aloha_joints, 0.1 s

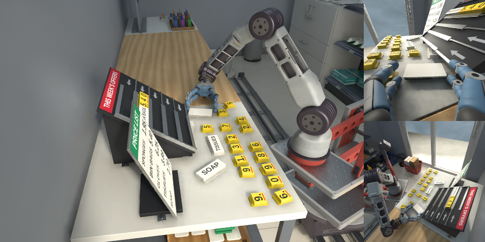R joints 67 33 107 60 96 -56, 680 -304 31, 62 75 -24, 78 -63 1, 104, tips 18 -61 147, 18 59 147, -18 59 148, -18 -60 148. Torso joints 158. Base. Camera 1222 575 629, -38 -75 -55, -88 47 -4
[1.169, 0.573, 1.872, 1.046, 1.680, -0.975, 0.82, 0.018, -0.061, 0.147, 0.018, 0.059, 0.147, -0.018, 0.059, 0.148, -0.018, -0.060, 0.148, 0.158, 0.000, 0.000, 0.000]

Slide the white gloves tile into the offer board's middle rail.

[1.149, 0.582, 1.875, 1.059, 1.687, -0.987, 0.72, 0.018, -0.054, 0.148, 0.018, 0.046, 0.148, -0.018, 0.047, 0.149, -0.018, -0.048, 0.149, 0.158, 0.000, 0.000, 0.000]
